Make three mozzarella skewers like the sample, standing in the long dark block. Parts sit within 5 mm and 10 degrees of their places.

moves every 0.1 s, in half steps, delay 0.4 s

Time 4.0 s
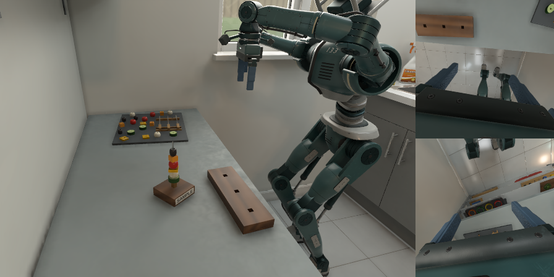C525 R548559554500600500513500401110e561522625 L533551470501600500486500599110e597508434

hold
R502500492 L500500491
R503500477 L503500477
R506500456 L505500458
R509500442 L507500441
R508500444 L507500441
R505500453 L505500453
R503500472 L504500475
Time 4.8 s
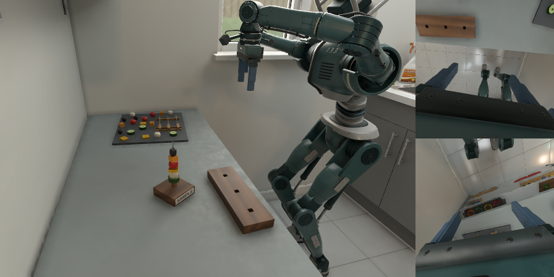C525 R548559551500600500513500401110e560522623 L533551467501600500486501599110e598509433

R501500489 L501500489
hold
hold
hold
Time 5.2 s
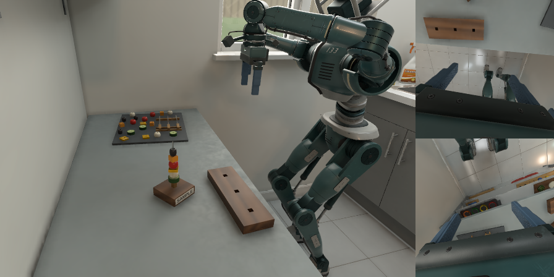C525 R550559540500600501513501401110e558520613 L535551456501600500486500599110e603511428

R500506500 L499506502
R500518500e502514501 L499518502e502512501
R500532500e502530501 L500532500e502530501
R500544500e500544500 L500544500e503542499
R500552500e499548502 L500552500e502546496
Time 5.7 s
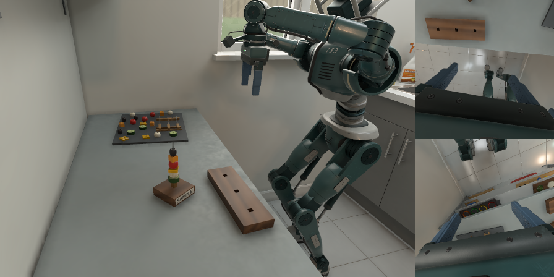C525 R550559539500600500513500401110e558520612 L535551455501600500486500599110e603511427

R500548500e499544502 L500548500e501544498
R500542500e500542500 L500542500e501542498
R500538500e500540500 L500538500e500540500
R500538500e500538500 L500538500e500540500
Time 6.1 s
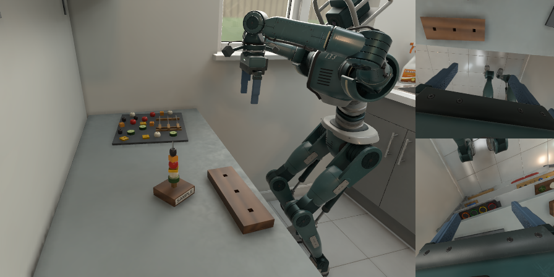C525 R550567539500600500513500401110e558526612 L535559455501600500486500599110e603517427

R500536500e500536500 L500536500e500538500
R500536500e500536500 L500536500e500536500
R500528500e501532498 L500528500e501532503
R500514500e503520499 L500514500e501522503
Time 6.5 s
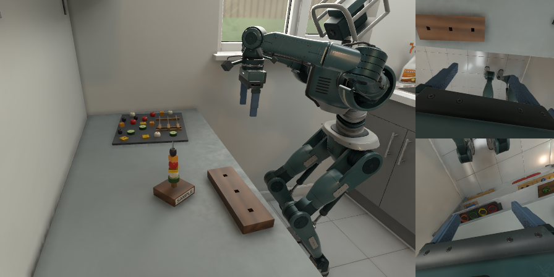C525 R550577539500600500513500401110e557536612 L535569455501600500486500599110e603526427

hold
hold
hold
hold
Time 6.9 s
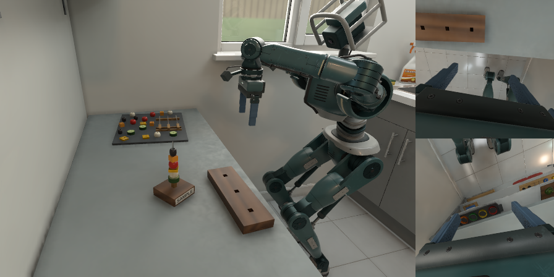C525 R550584539500600500513500401110e558543612 L535576455501600500486500599110e603534427

hold
B504502507
B512506520
B522511535
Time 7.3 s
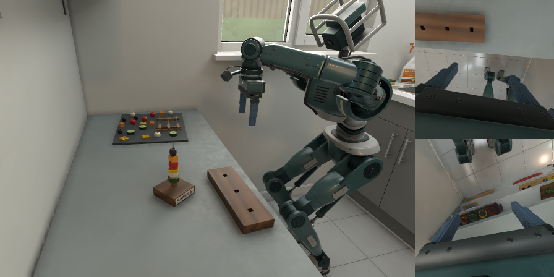C525 R550583539500600500513500401110e558544612 L535575455501600500486500599110e603535427

B530515548
B536519559
B541522567
B544524571
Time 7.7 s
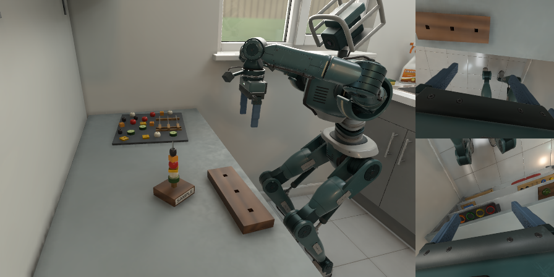C525 R548583534500600500517500401110e554544608 L536575449500600499482501598110e604535425

B544524571
B542523570
B538520564
B533517555
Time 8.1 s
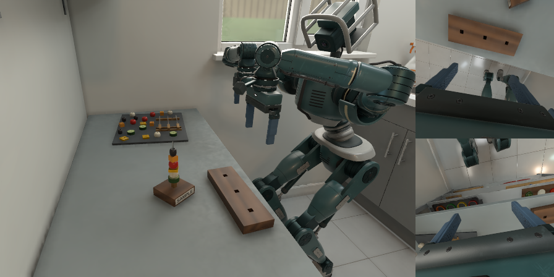C525 R536584503500600500534500406110e531544580 L540575418501600500465500594110e611535408

B526514543
B518509530
B509504514
hold
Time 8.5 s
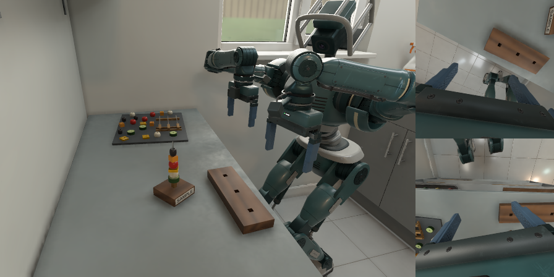C525 R531584468500600501553500415110e510544542 L552576385501600500447500585110e624535390

hold
hold
hold
hold
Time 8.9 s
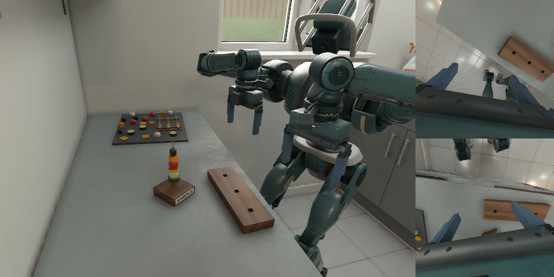C525 R531584455500600501559501419110e503544522 L558576374501600500440500580110e631535382

R493502510498514499460 L506498492
R486504520494532499460 L513496482
R478508531492552498460 L522492469
R472512542491570496460 L528488458
R466514550490580493460 L535488448
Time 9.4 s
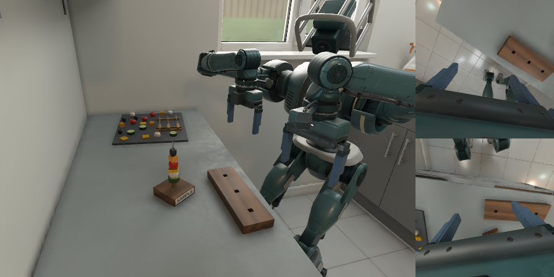C525 R531584456500600500559500419110e503544523 L558576374501600500441500580110e631535383

R462512553491586491460 L538488445
R462512553490588488463e496510583 L537488449
R462514553491588487500e501510588 L532488453
R462514553491588487500e506512586 L524492465
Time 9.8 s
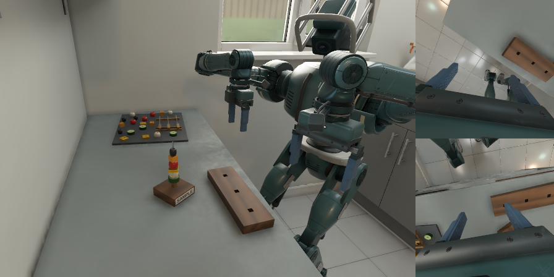C525 R526585462501600495526495404078e500545533 L562574368501600500441500580110e634536382

R462512553492588485500e511514586 L519494476
R462512553491588482500
R463514555491586478500 L502498496
R463516555492586476500
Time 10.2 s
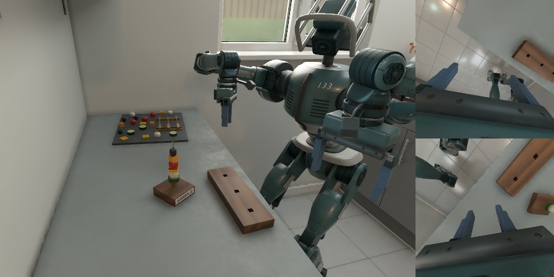C525 R517589475503599485454488412037e499549556 L571571356500600501441500580110e639537381

R462514553492586476500
R462512553495584475500
R462512553494584472500
R462514553493584470500
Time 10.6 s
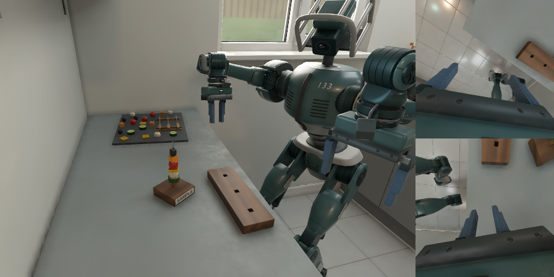C525 R510591485504597477413493452032e502552570 L573570354501600501441500580110e639537381

R462514553493584470500
R462514555495584466500
R462514553496582464500
R464514554496580464500
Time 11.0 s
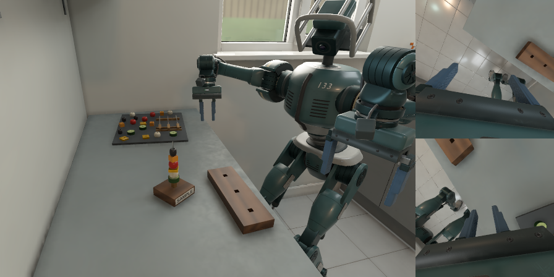C525 R502594497506595469402510514032e508557586 L573571354501600500441500580110e639537381

R462514553495580462500
R462514553496578460500
R462514555496578458500
R464514554495578457500
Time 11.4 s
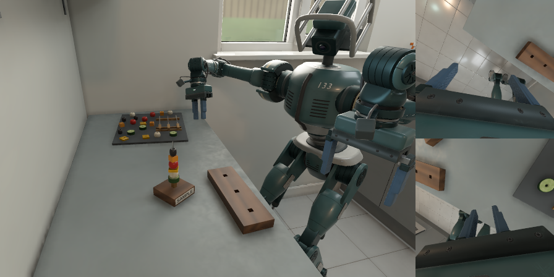C525 R494597508507592461433534567032e517561598 L573571354501600500441500580110e639537381

R464512554496576455500
R462514553496576453500
R462514553497574452500
R464514554496572449500
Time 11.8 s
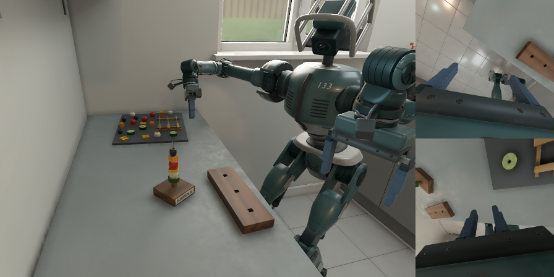C525 R486600520509588453494547588032e524563605 L573571354501600500441500580110e639537381

R464514554497572447500
R464512549498566450500e504508502 Le498500499
R467512544498560454500
R474508534498546463500
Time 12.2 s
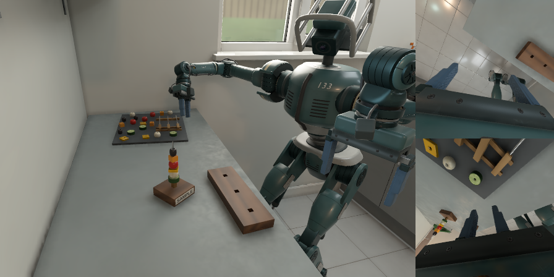C525 R478603531509583445557540571032e529563609 L573571354501600500441500580110e639537381

R485508526500532473500
R492504512500516487500
hold
R500500500500500500500
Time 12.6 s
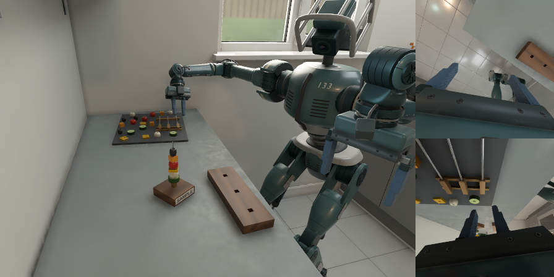C525 R470606542510578438594512531032e531564610 L572570354501600500441500580110e639537381

hold
hold
hold
R503518499
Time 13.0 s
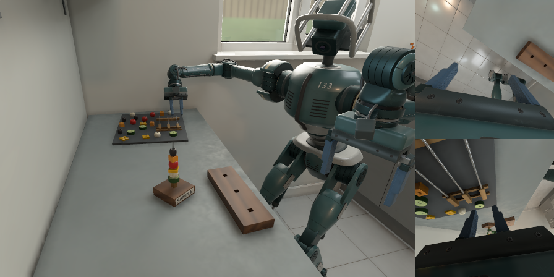C525 R468607546511577437599500517032e530564610 L573571354501600500441500580110e639537381

R503536499500500500490
R503544499
R503542499
R503538499499500502500
R500532500
R499520502
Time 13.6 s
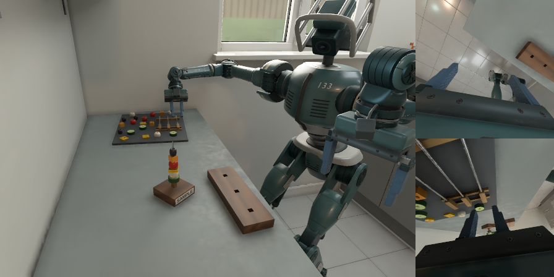C525 R468610545511577437599500517029e530564610 L573571354501600500441500580110e639537381

hold
hold
R501500498500500500478
hold
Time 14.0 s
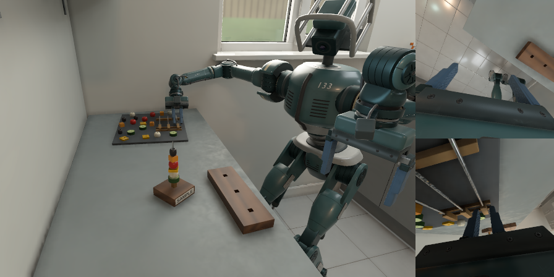C525 R469619545510576436599500517022e530564610 L573571354501600500441500580110e639537381

R500500500
hold
hold
hold
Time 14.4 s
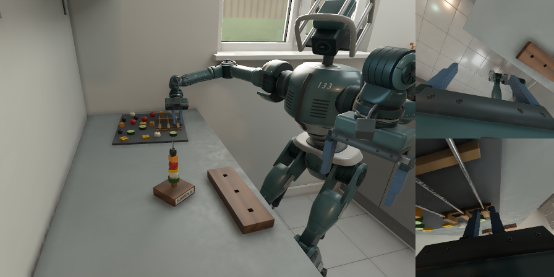C525 R469620545510576436599501517017e530564610 L573571354501600500441500580110e639537381

R500476500
R503452495499498502500
R512432472496484512500
R523426445495470524500
R538446411490452538500
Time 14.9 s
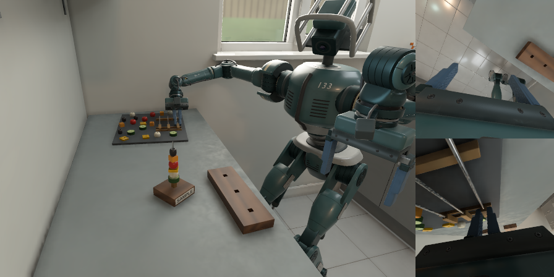C525 R469620545510576436599501517011e530564610 L573571354501600500441500580110e639537381

R547474389487440547500
R551490380486436551500
R552492378485436553500
R553492377485436553500
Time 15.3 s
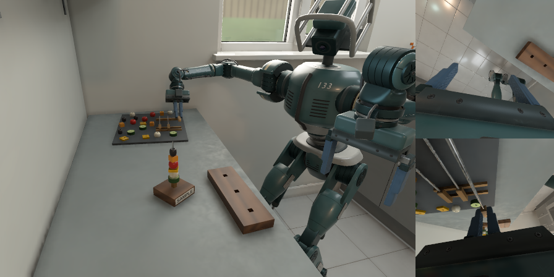C525 R471607539511576436596510528011e531564610 L573570354501600500441500580110e639537381

R552492378485436553500
R552494378482436554500e446490446 Le498500499
R552494378482436554500
R550490377481438555500
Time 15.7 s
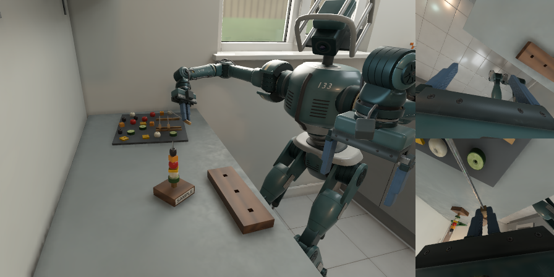C525 R482603514513574434563545563011e525563606 L573570354501600500441500580110e639537381

R550492377481440555500
R552492378481440555500
R552492378479438555500e453494403
R550492377479440556500
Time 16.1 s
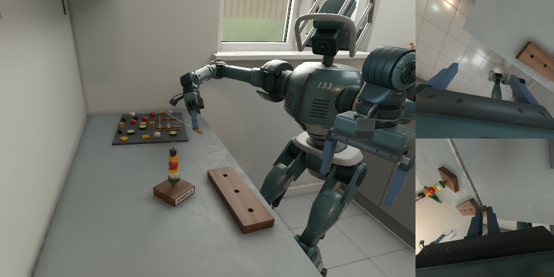C525 R493601488517572432505568573011e513562594 L573570354501600500441500580110e639537381

R549492379479442556500
R550494377479442556500
R547494378479442556500
R549492379478444558500e496500377
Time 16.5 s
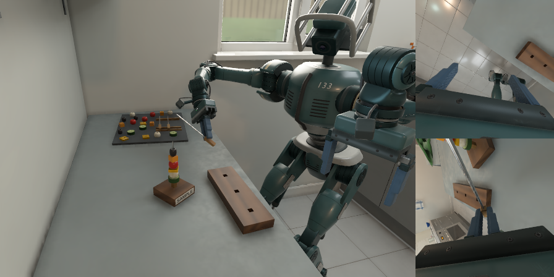C525 R505600461520569430446567551011e502561574 L573570354501600500441500580110e639537381

R548496381477446555500e506502380
R542514389479454547500e513514393
R535534403484464537500e519520409
R522544433491480522500e517524435 Le500502500
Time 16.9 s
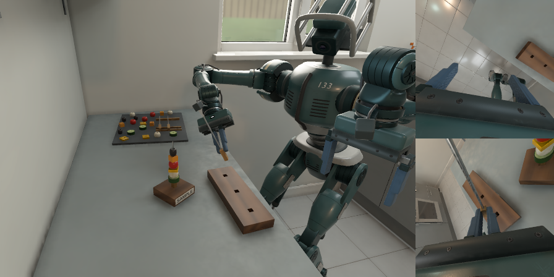C525 R516598435523567429409540509011e497561548 L573571354501600500441500580110e639537381

R511542461496494509500
R499526484
R497510496500500500500
hold
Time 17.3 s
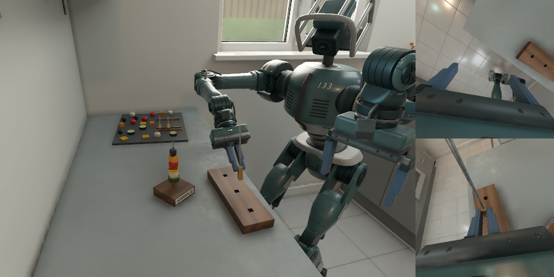C525 R526601411525564428404505471011e500564525 L573571354501600500441500580110e639537381

hold
hold
hold
hold
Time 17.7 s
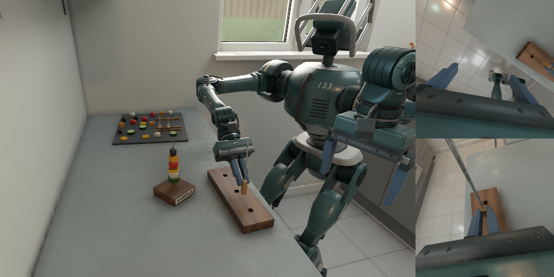C525 R528607406525564427405500467011e501567520 L572570354501600500441500580110e639537381

R497500501
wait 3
R506506487
R512510472
R516510459502500501500
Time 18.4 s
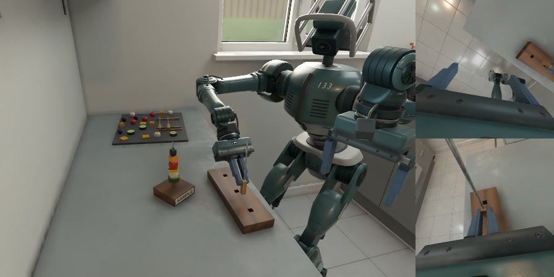C525 R527606406525564427405500467011e501567520 L573571354501600500441500580110e639537381

R516506454
R514504462
R510508476
R504514488
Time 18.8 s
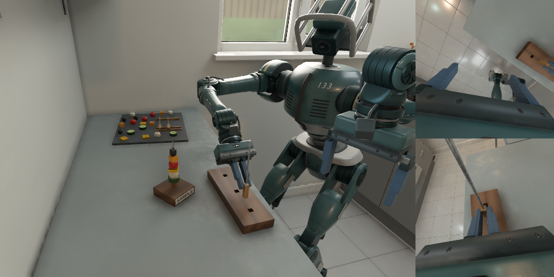C525 R529608402525564427405500467011e503568517 L573571354501600500441500580110e639537381

R500520496
R500524500
R500526500
R500528500
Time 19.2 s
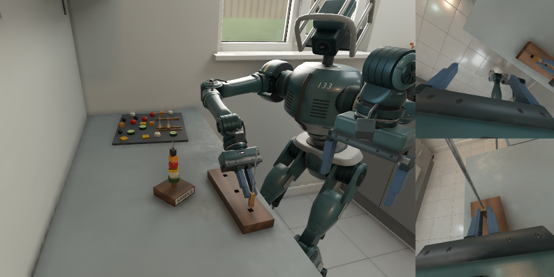C525 R532609395525565428405500467011e506569509 L573570354501600500441500580110e639537381

R500524500500500500517
R500514500
hold
hold
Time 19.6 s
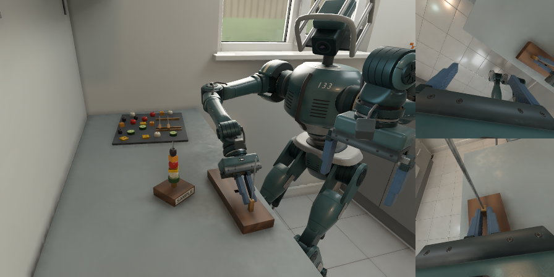C525 R531615395525565428405500467011e507571508 L573570354501600500441500580110e639537381

hold
hold
hold
hold
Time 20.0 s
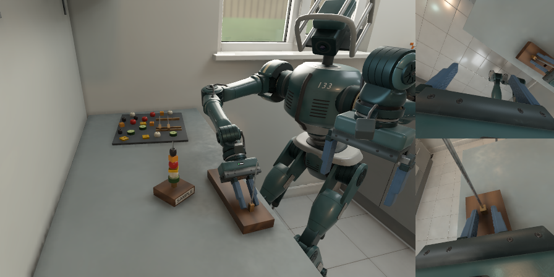C525 R531617395525564428405500467028e507573508 L573570354501600500441500580110e639537381

hold
hold
hold
hold
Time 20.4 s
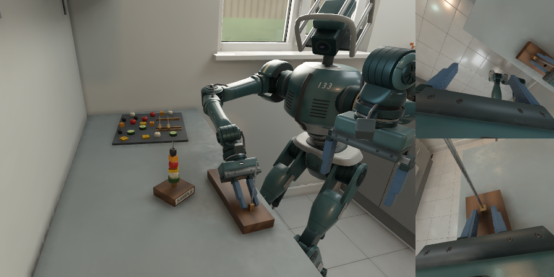C525 R532617395525564428405500467028e507573508 L573571354501600500441500580110e639537381

hold
hold
R499496502
R496482512
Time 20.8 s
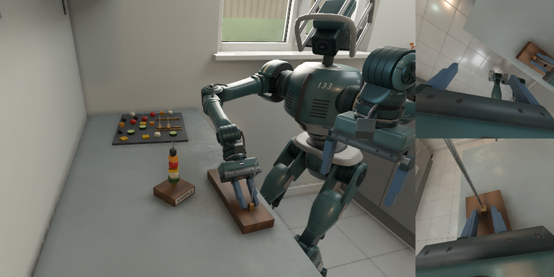C525 R532617395525564428405500467028e507573508 L573571354501600500441500580110e639537381

R491462527500500500521
R479440547500502500500
R466430564500504500500
R443450583502510501500
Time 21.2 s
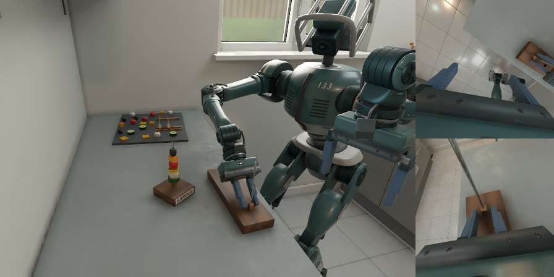C525 R531617396525565428405500467028e507573508 L573571354501600500441500580110e639537381

R421480595502518501500e470474601
R411496598502522501500e479482606
R408502599503524499500e487488606
R410506600503524499500 Le501494503
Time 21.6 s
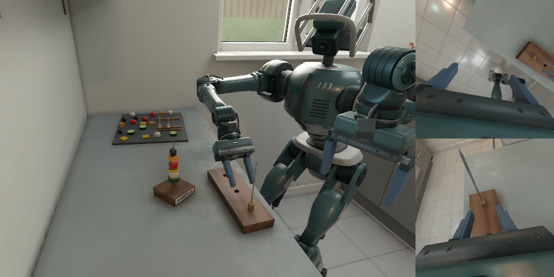C525 R526604407523564427405500470049e502567518 L573571354501600500441500580110e639537381

R408506599504524500500 L500500500
R407504601504524502500
R408504599502522501500
R408506599503522499500
